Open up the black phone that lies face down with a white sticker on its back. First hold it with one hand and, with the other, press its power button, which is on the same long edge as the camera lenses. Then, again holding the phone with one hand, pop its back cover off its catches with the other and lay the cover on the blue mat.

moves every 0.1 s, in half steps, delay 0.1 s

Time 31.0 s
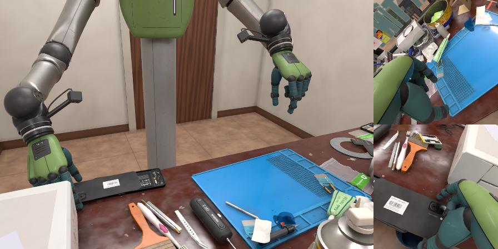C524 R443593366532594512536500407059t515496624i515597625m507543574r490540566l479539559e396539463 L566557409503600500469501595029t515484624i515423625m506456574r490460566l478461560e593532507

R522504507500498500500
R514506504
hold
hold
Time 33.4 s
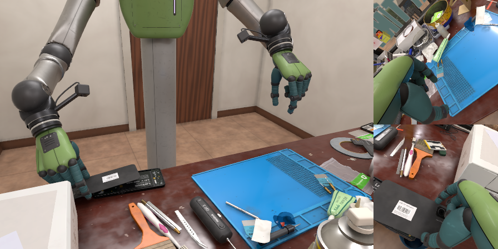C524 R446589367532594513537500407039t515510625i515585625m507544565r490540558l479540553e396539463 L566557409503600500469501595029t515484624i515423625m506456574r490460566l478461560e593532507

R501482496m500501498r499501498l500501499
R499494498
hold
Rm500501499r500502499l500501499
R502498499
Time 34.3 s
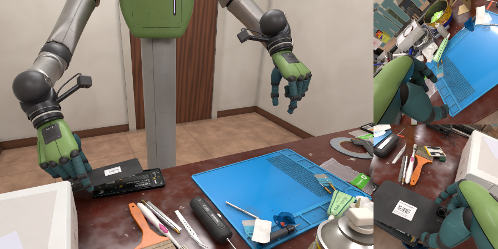C524 R450584367532594513537500407040t515510624i515585625m507545562r490543556l478542551e397539462 L566557409503600500469501595029t515484624i515423625m506456574r490460566l478461560e593532507

R558484508
R569484510
R582486512499500503500
R591486513
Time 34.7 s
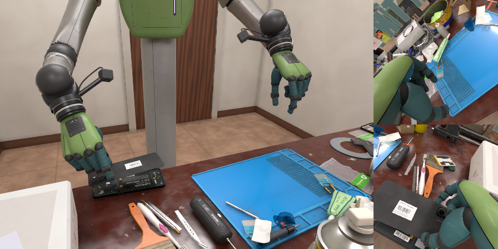C524 R465580369531594512537500407040t515510624i515585625m507545562r490543556l478542551e403540461 L566557409503600500469501595029t515484624i515423625m506456574r490460566l478461560e593532507

R593490513499500503500
R593492513499500504500
R596496514499500504500
R596496514497498503500
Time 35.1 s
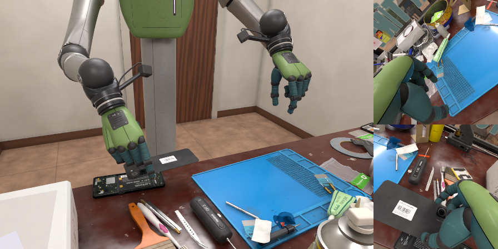C524 R485579372529595512537501407040t515510624i515585625m507545562r490543556l478542551e415539459 L566557409503600500469501595029t515484624i515423625m506456574r490460566l478461560e593532507

R596500514497498503500
R594502515498500505500e559486488
R596506514e550474479
R593508513499500503500e540462469
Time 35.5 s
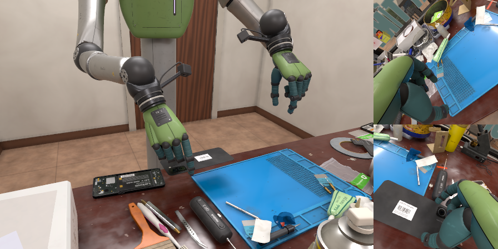C524 R506579375526596511537500407040t515510624i515585625m507545562r490543556l478542551e428536457 L566557409503600500469501595029t515484624i515423625m506456574r490460566l478461560e593532507

R589514512499500504500e542456469
R585518513498500505500e552454472
R572524512e552458480
R558528508e551464487
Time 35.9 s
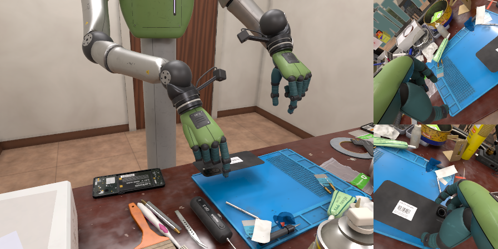C524 R522582377523597510538500407040t515510624i515585625m507545562r490543556l478542551e436529452 L566557409503600500469501595029t515484624i515423625m506456574r490460566l478461560e593532507

R540530505e544472493
R527530504e535480498
R513524500e523488500
R504516501e515492501
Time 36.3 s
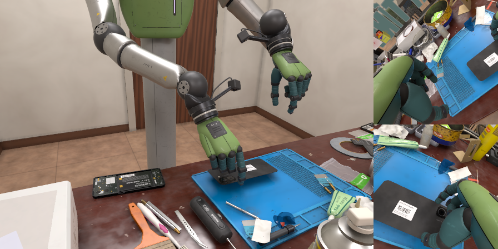C524 R530589378524597510538500407040t515510624i515585625m507545562r490543556l478542551e447522450 L566557409503600500469501595029t515484624i515423625m506456574r490460566l478461560e593532507

R500508500
hold
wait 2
R500504500
R500508500
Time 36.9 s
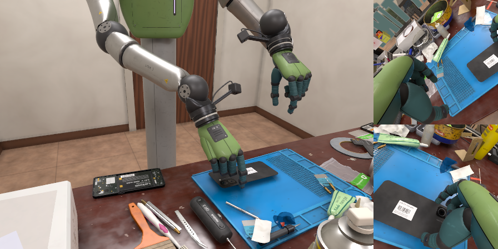C524 R531590378524597510538500407040t515510624i515585625m507545562r490543556l478542551e447521450 L566557409503600500469501595029t515484624i515423625m506456574r490460566l478461560e593532507

R500508500e505492496
R500506500e502490495
R499506498e503494497
R500508500e504496499
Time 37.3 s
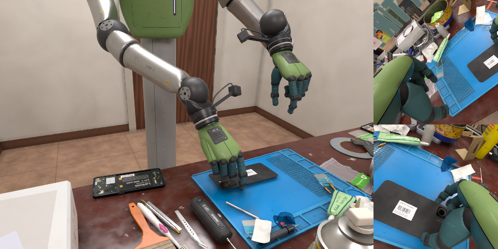C524 R531592378524597510538500407040t515510624i515585625m507545562r490543556l478542551e448520450 L566557409503600500469501595029t515484624i515423625m506456574r490460566l478461560e593532507

R500500500e498502501
hold
hold
hold
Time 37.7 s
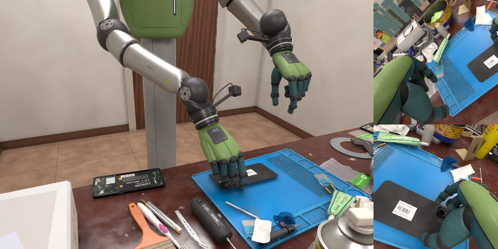C524 R531592378524597510538500407040t515510624i515584625m507545562r490543556l478542551e448520450 L566557409503600500469501595029t515484624i515423625m506456574r490460566l478461560e593532507

hold
hold
R498498501t500510500i501491500
Rt500499500i500499500
R500498500i500501500
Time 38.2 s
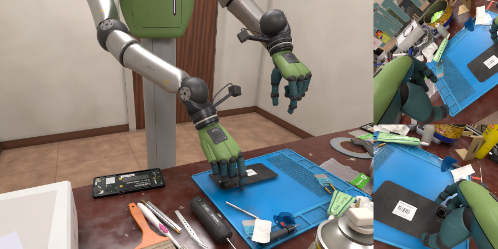C524 R531592378524597510538500407040t515510624i515584625m507545562r490543556l478542551e448520450 L566557409503600500469501595029t515484624i515423625m506456574r490460566l478461560e593532507

Rt500498500i500502500
Rt500498500i500503500
Rt500497500i500503500
Rt500492500i500508500m500499504r500498504l500499503
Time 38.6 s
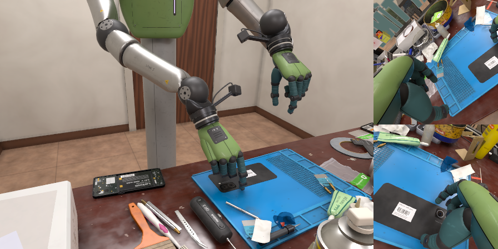C524 R531591378524597510538500407043t515507624i515586625m507545562r490543556l478542551e448520450 L566557409503600500469501595029t515484624i515423625m506456574r490460566l478461560e593532507

R500498500t500489500i500511500m500499506r500499504
R498486501r500498507l501498506e485490486
R496470499i500504500m500500506r500500504l500499504e471480476
R490450501m500500505r500500504l500500503e454476469
